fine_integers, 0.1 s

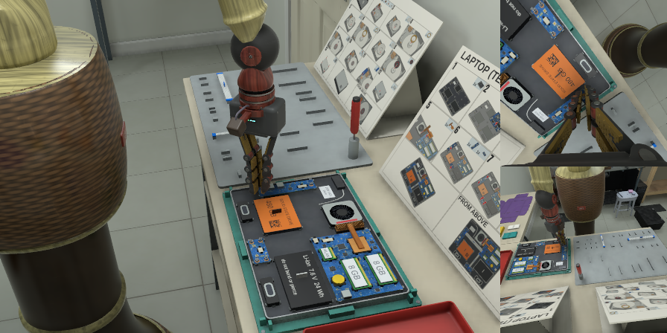R 467 -125 902, 0 0 -100, -86 51 0, 6. Camera 384 -1005 1539, 6 82 -56, 99 -10 -5
46727,-12489,90184,15508,-27319,28,569

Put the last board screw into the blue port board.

46661,-12454,89840,15512,-27324,7,0
